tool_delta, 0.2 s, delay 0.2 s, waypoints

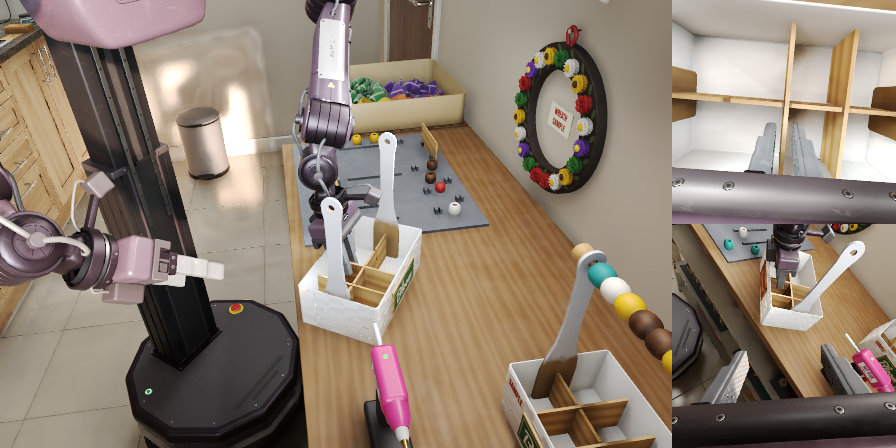R -209 418 491, 60 63 50, 80 -46 -39, 74. L -4 598 716, 22 97 -11, -43 0 -90, 16. Base. Camera 656, -3 57 82, 100 5 0

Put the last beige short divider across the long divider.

R500500500 L507500471501500500500 B500499500
